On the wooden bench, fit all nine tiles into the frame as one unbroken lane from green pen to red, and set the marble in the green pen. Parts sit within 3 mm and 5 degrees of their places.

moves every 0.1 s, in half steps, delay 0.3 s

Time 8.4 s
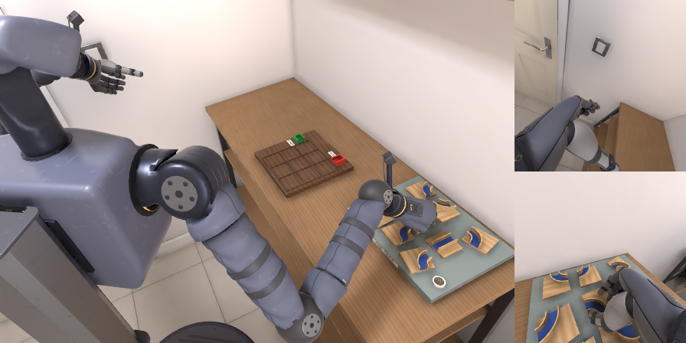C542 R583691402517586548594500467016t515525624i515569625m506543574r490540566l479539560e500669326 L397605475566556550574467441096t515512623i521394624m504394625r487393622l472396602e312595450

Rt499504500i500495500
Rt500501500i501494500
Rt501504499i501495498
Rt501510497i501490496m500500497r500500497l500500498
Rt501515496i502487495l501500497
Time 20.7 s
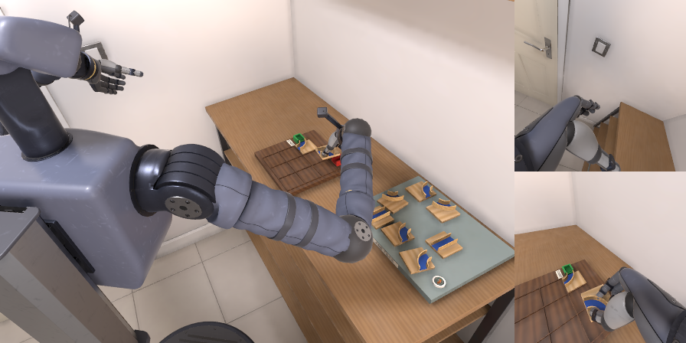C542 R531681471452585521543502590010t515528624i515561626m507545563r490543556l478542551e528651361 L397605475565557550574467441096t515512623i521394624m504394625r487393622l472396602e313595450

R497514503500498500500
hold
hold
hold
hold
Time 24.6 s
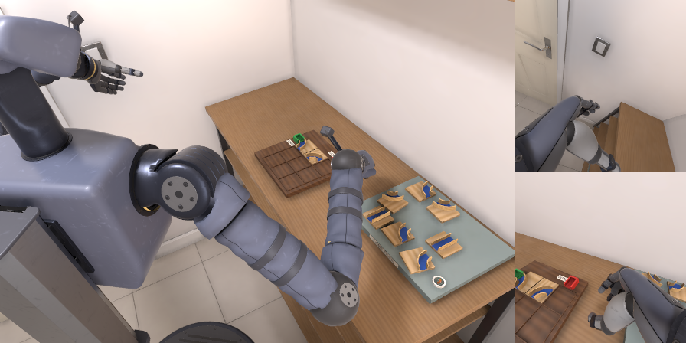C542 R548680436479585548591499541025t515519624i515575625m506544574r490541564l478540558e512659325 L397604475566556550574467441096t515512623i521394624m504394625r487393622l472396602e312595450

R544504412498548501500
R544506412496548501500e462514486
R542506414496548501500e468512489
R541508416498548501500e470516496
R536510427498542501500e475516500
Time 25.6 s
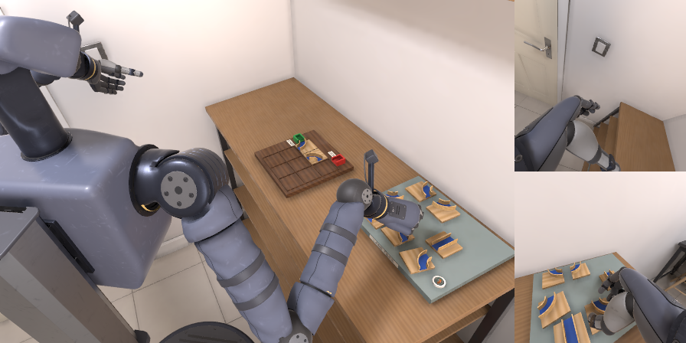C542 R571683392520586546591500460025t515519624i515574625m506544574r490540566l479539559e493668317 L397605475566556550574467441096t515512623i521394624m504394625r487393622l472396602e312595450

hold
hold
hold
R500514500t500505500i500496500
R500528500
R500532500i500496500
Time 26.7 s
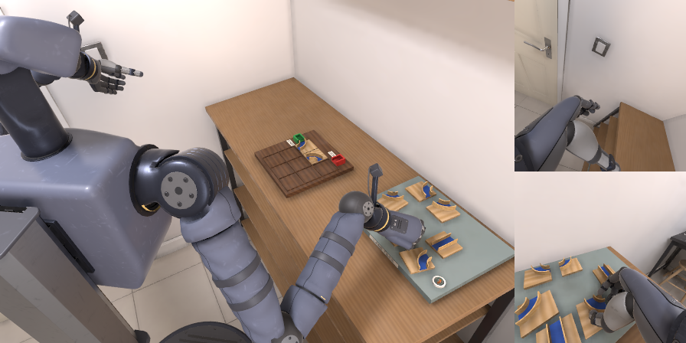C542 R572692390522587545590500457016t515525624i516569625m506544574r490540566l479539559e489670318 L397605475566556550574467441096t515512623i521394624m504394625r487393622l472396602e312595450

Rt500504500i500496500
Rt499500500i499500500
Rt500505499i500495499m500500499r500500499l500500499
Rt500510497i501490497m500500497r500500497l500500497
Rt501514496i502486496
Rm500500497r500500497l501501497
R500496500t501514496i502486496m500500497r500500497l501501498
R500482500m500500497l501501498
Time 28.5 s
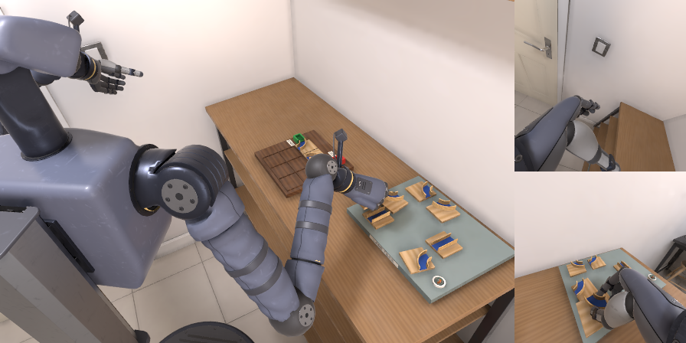C542 R553679418520587546592500460009t515530624i515564625m506544564r490542557l478541552e498674337 L397604475565557550574467441096t515512623i521394624m504394625r487393622l472396602e312595450

R430500599500496500500t502513496i502488496l500500499e487512594
R430500599t501511497i502489497m500500499e481506594
R428500597500496500500t500506499i501493499e475504593
R430502597i500494499m500500501l501500501e467500591
R433508596r500499501e463496585
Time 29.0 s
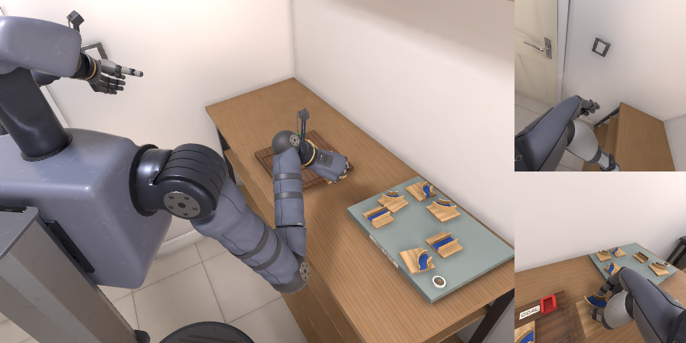C542 R533679446520586546592499462009t515531624i515564625m506545563r489543556l478542551e495677362 L397604475565557550574467441096t515512623i521394624m504394625r487393622l472396602e313595450

R441514581502496501500i501494498e465494567
R454520562t501508498i501492498e471496546
R474524536t501509497i502491497
R488522515t501506498i501494498
R495514503
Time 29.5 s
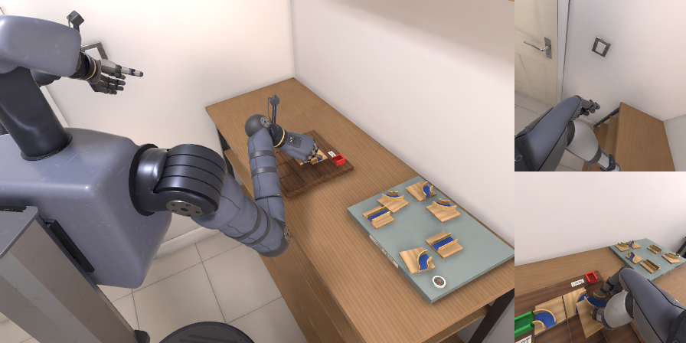C542 R516682469519586547593499464010t515530624i515564625m506545564r490542557l478541552e486676383 L397605475565557550574467441096t515512623i521394624m504394625r487393622l472396602e312595450

hold
hold
Rm500499501
hold
hold
R501514498499500502500
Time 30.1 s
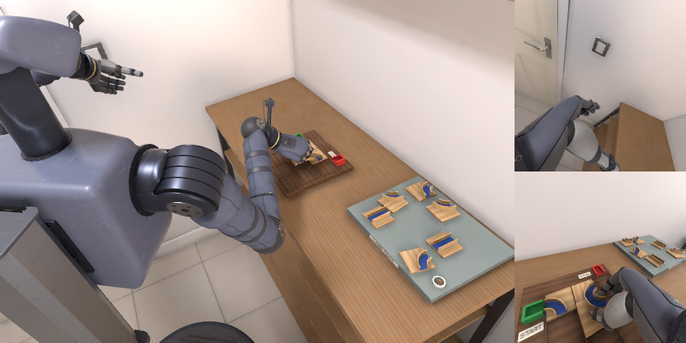C542 R515686471518586547594500465009t515530624i515564625m506544565r490542557l478541552e485677383 L397605475566556550574467441096t515512623i521394624m504394625r487393622l472396602e312595450

R501526496
R501524498499500502500
R500518500
R500514500
R501512498
R498508499
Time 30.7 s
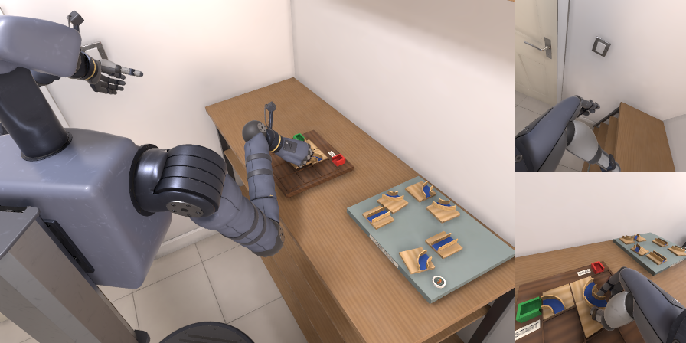C542 R515690471517587547593501465009t515530624i515564625m506544565r490542557l478541552e484678382 L397605475566556550574467441096t515512623i521394624m504394625r487393622l472396602e312595450

R500506500
R500504500
R500502500r500500501
Rt500507499
Rt500508499i501494499
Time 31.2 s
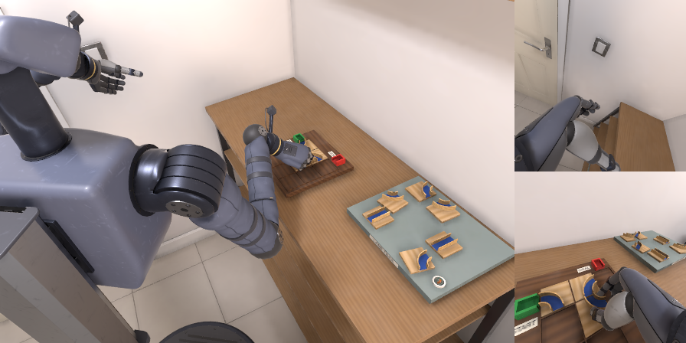C542 R515693471517587547594501465009t515530624i516564625m506544565r490542557l478541552e484678381 L397605475566556550574467441096t515512623i521394624m504394625r487393622l472396602e312595450

Rt500509498i501493498m500501499r500500499
Rt500510497i501491498
Rt500511497i501489497m500501498r500501498l500500499
Rt500512497i501488497
Rt500510497i501490497
Rt500503499i501497499m500500501r500499500
R500500500t500499500i500501500r500499501l500500501
R500496500t500498500i500503500
R502490501t500497500i500504500
R507472496t500496500i500504500
R520454489t500492500i500506500m500499504r500500503l501498503
R555452471500502500500i500505500m500498507r500499504l500499503e540490490
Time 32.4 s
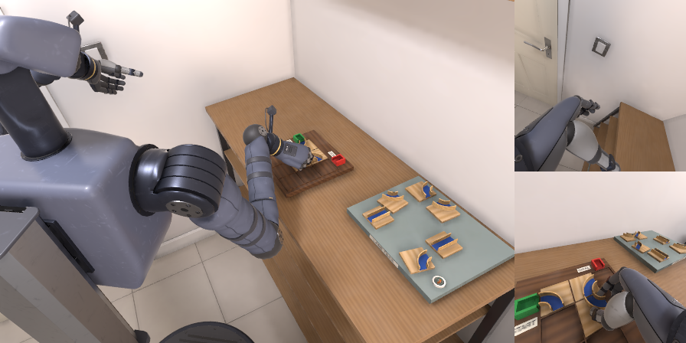C542 R515692471517587547594501465012t515528624i515566625m507545564r490542557l478541552e484678381 L397605475566556550574467441096t515512623i521394624m504394625r487393622l472396602e312595450

R589462454t500495500i500504500m500499508r500499503l501498503e558488468
R606478444r500500502l501498503e557490451
R611490441502502499500m500500503r500500502l501499503e552490446
R609496442r500500502e549490443
R609498442m500500501r500500502l500500502e544486445
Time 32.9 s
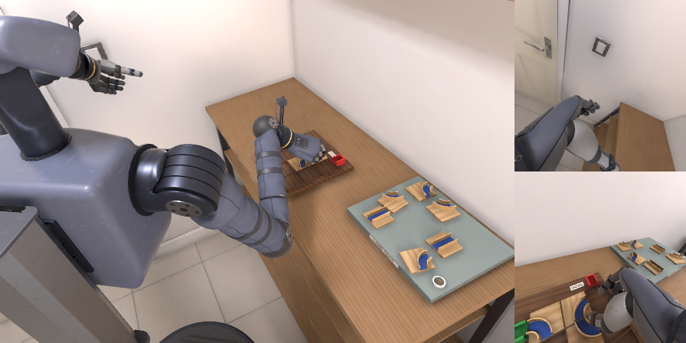C542 R529682463517586547593501464023t515520624i515573625m507543572r490541561l478539555e494675376 L397605475566556550574467441096t515512623i521394624m504394625r487393622l472396602e312595450

R609498442r500500502e539482448
R609500440501502498500r500500502l500500501e538480452
R609502440l500501501e535480456
R609500442502502499500r500499501e534478459
R609500442r500499501e532476465
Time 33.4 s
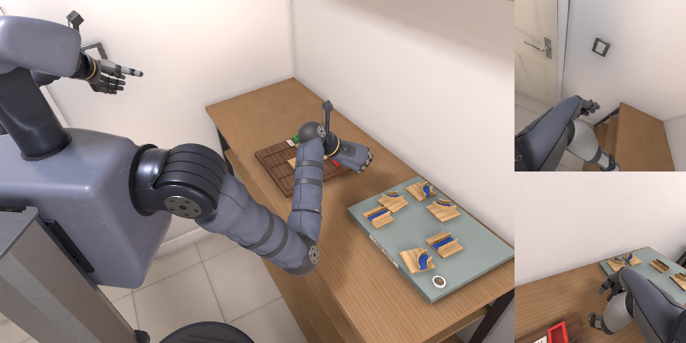C542 R560681447518586548593501463024t515520624i515574625m507544574r490541564l479538559e507671361 L397604475566556550574467441096t515512623i521394624m504394625r487393622l472396602e312595450

R606504444e531476471
R592506450501502498500e527478478
R573510460
R546514475501502498500
R522516487
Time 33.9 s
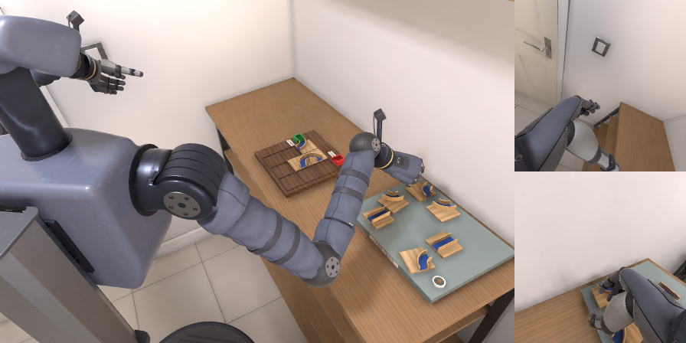C542 R590682431519585549593501462024t515520624i515574625m507544574r490540566l478539560e515664352 L397605475566556550574467441096t515512623i521394624m504394625r487393622l472396602e312595450

R508510494
R502504499
hold
hold
hold
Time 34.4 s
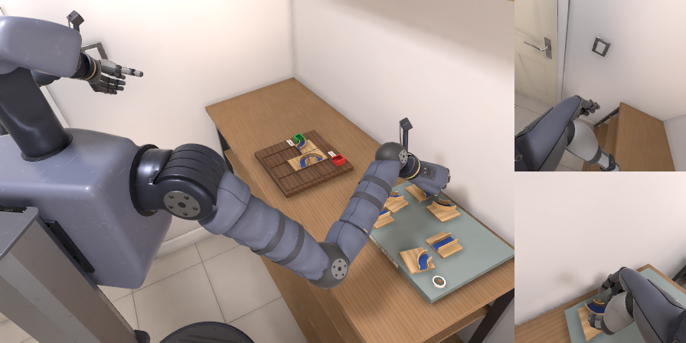C542 R599685426520585549592500461024t515520624i515574625m507544574r490540566l478539560e516663351 L397605475566556550574467441096t515512623i521394624m504394625r487393622l472396602e312595450

R500514500t500505500i500496500
R500528500
R498532499i500496500
R498528499t500504500i500496500
R500520500t500504500i500496500
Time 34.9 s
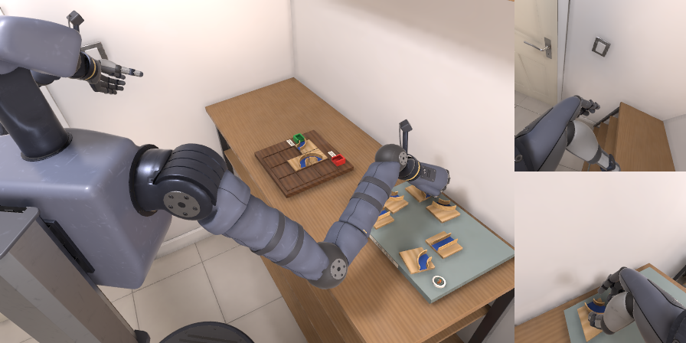C542 R599688426521585549592500461019t515523624i515571625m507544574r490540566l478539560e516664351 L397605475566556550574467441096t515512623i521394624m504394625r487393622l472396602e312595450

R500510500t500504500i500496500
Rt500504500i500496500
Rt500504500i500496500
Rt500504500i500496500
Rt500503499i500497499
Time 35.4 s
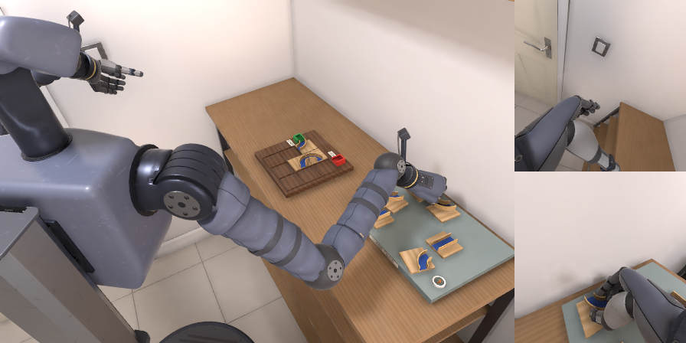C542 R599692427521585549592500461011t516528624i516566625m507544574r490540566l478539560e514665351 L397605475566556550574467441096t515512623i521394624m504394625r487393622l472396602e312595450

Rt500508498i501492498m500500498r500500498l501500498
Rt501513496i502488496m500500497r500500497
Rt501513496i502487496m500500497l501500497
Rt500512497i501489497m500500497r500500497
R500496500t499506499i500495499m500500497r500500497l501500498
R500482500m500500497r500500497l500500498
R497466503500498500500t500506499i501494499m500500497r500500497l500500498
R482454512500484500500t501506498m500500497r500501498l500501498e513486483
R465452522500468500500e515482469
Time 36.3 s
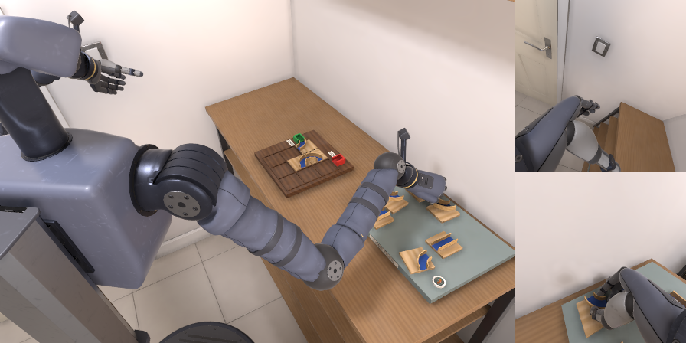C542 R599692426520585549592500461009t515530624i515564625m507544569r490540561l479539556e515665351 L397605475566556550574467441096t515512623i521394624m504394625r487393622l472396602e312595450

R450464530500458500500t501507498i501493498r500501499l500501499e511486468
R440476538502452501500r500501499l500501499e508488471
R435486542501450502500t501508498i501491497m500501499r500501498e507488475
R434490544500452500500t501510498i501490497m500501498l500501498e510486480
R432496546500452500500t502511497i502489497r499501498
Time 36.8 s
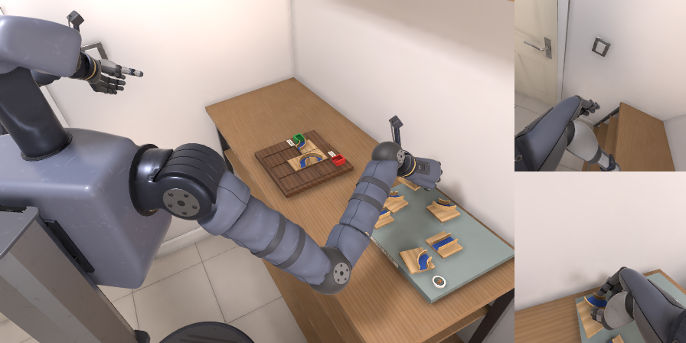C542 R590681432508585552599500486009t515530624i515564625m507544566r490541559l479541553e517662345 L397605475566556550574467441096t515512623i521394624m504394625r487393622l472396602e312595450

R432498544501450502500t502513496i502488496
R434498544501450502500t502514496i502487496m500500499
R434500544500450500500r500501499
R434500546500450500500
R433500548502452501500
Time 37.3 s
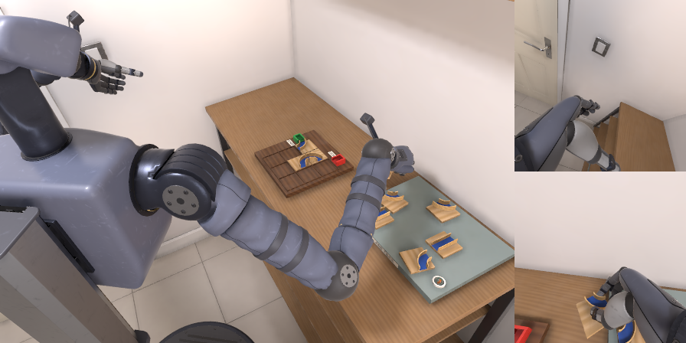C542 R570679445483585550595500532009t515530624i515564625m507545564r490542556l478542551e521657342 L397605475566556550574467441096t515512623i521394624m504394625r487393622l472396602e312595450

R433500548502452501500
R434502546502450501500
R434504546499450502500
R436508547499452502500
R445514541502460501500
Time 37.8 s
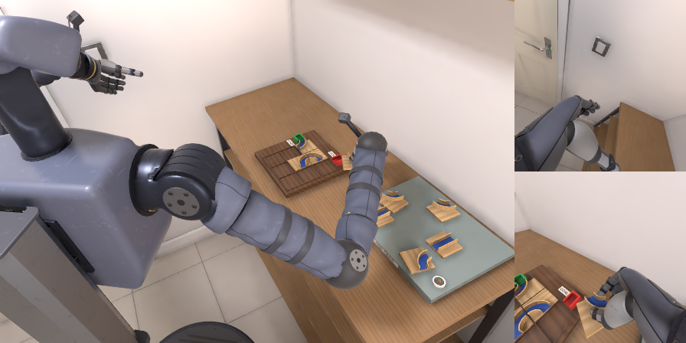C542 R551680457462585537570500572009t515530624i515563625m507545563r490543556l478542551e526653348 L397605475566556550574467441096t515512623i521394624m504394625r487393622l472396602e312595450

R457520530502468501500
R474522518500478500500t501512497i502489497
R488520507500490500500t501510497i502490497
R496512501500496500500t500506499i501494499
R500504500m500500501r500500501
